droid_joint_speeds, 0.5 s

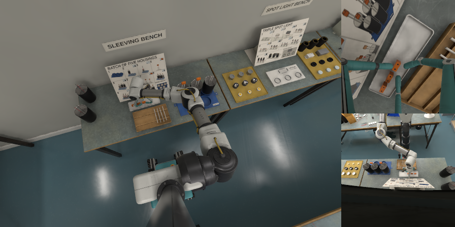R joints 68 7 -95 70 71 -76 -116, 603 62 5, 0 0 -100, -100 -5 0, 32, tips 0 -22 168, 19 11 168, -20 11 168. Torso joints 439. Base. Camera 37 -17 1158, 35 -9 -93, -24 -97 0

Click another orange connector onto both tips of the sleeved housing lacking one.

[-0.03, -0.01, -0.01, -0.04, -0.01, 0.03, -0.03, 0.88, 0.000, 0.011, -0.005, -0.012, -0.006, -0.004, 0.012, -0.006, -0.004, 0.000, 0.000, 0.000, 0.000]
